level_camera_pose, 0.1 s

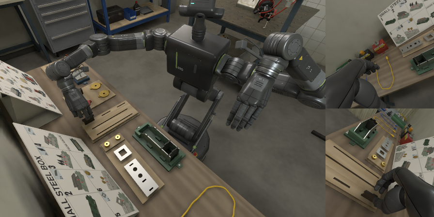R -327 668 545, 1 100 -1, 67 -1 -74, 14, tips 15 33 124, 24 61 125, 7 61 126, -10 40 66, -21 39 59. L 262 440 385, 0 100 0, 60 0 80, 96, tips 15 12 123, 21 -106 124, 4 -106 125, -13 -107 122, -28 -104 102. Base. Camera 1598, 3 75 67, 100 -4 0
R418667386501600499567499426014t500500500i500500500m500500500r500500500l500500500 L566610346500600500560500580096t500500500i500500500m500500500r500500500l500500500 B500500500

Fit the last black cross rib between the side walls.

R418671386501600500567500426013i500501500l500500499
